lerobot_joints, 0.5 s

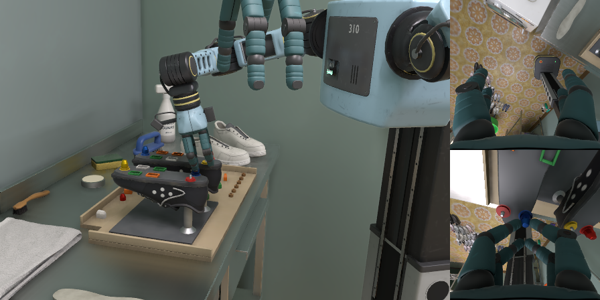R joints 67 43 -78 109 87 -95 165, 382 -134 1084, -25 5 -97, -19 -98 0, 11, tips 18 -13 130, 19 15 130, -19 7 129, -19 -8 129. L joints -11 128 20 93 -52 93 -75, 430 389 1361, 0 0 -100, 0 -100 0, 112, tips 19 66 131, 19 -66 131, -19 -66 131, -19 66 131. Torso joints 889. Base. Camera 574 853 1413, -23 -93 -28, -97 23 3
{"right_j1.pos": 67.2, "right_j2.pos": 43.5, "right_j3.pos": -78.0, "right_j4.pos": 108.5, "right_j5.pos": 87.5, "right_j6.pos": -95.2, "right_j7.pos": 165.1, "right_grip.pos": 10, "right_thumb_x.pos": 18.3, "right_thumb_y.pos": -12.6, "right_thumb_z.pos": 130.1, "right_index_x.pos": 18.6, "right_index_y.pos": 14.7, "right_index_z.pos": 130.5, "right_middle_x.pos": -18.6, "right_middle_y.pos": 6.8, "right_middle_z.pos": 129.2, "right_ring_x.pos": -18.6, "right_ring_y.pos": -8.4, "right_ring_z.pos": 129.0, "left_j1.pos": -10.6, "left_j2.pos": 128.4, "left_j3.pos": 20.2, "left_j4.pos": 93.2, "left_j5.pos": -52.0, "left_j6.pos": 93.3, "left_j7.pos": -74.9, "left_grip.pos": 100, "left_thumb_x.pos": 18.6, "left_thumb_y.pos": 66.1, "left_thumb_z.pos": 131.0, "left_index_x.pos": 18.6, "left_index_y.pos": -66.1, "left_index_z.pos": 131.0, "left_middle_x.pos": -18.6, "left_middle_y.pos": -66.1, "left_middle_z.pos": 131.0, "left_ring_x.pos": -18.6, "left_ring_y.pos": 66.1, "left_ring_z.pos": 131.0, "t1.pos": 889.3, "forward.pos": 0.0, "left.pos": 0.0, "turn_left.pos": 0.0}

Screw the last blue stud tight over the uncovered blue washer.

{"right_j1.pos": 73.4, "right_j2.pos": 38.5, "right_j3.pos": -85.7, "right_j4.pos": 109.3, "right_j5.pos": 80.6, "right_j6.pos": -102.5, "right_j7.pos": 109.6, "right_grip.pos": 14, "right_thumb_x.pos": 18.3, "right_thumb_y.pos": -14.4, "right_thumb_z.pos": 130.2, "right_index_x.pos": 18.6, "right_index_y.pos": 16.9, "right_index_z.pos": 130.4, "right_middle_x.pos": -18.6, "right_middle_y.pos": 14.1, "right_middle_z.pos": 129.3, "right_ring_x.pos": -18.6, "right_ring_y.pos": -14.0, "right_ring_z.pos": 129.0, "left_j1.pos": -10.5, "left_j2.pos": 128.4, "left_j3.pos": 20.3, "left_j4.pos": 93.1, "left_j5.pos": -51.9, "left_j6.pos": 93.5, "left_j7.pos": -74.9, "left_grip.pos": 100, "left_thumb_x.pos": 18.6, "left_thumb_y.pos": 66.1, "left_thumb_z.pos": 131.0, "left_index_x.pos": 18.6, "left_index_y.pos": -66.1, "left_index_z.pos": 131.0, "left_middle_x.pos": -18.6, "left_middle_y.pos": -66.1, "left_middle_z.pos": 131.0, "left_ring_x.pos": -18.6, "left_ring_y.pos": 66.1, "left_ring_z.pos": 131.0, "t1.pos": 888.0, "forward.pos": -0.1, "left.pos": -0.1, "turn_left.pos": 0.0}
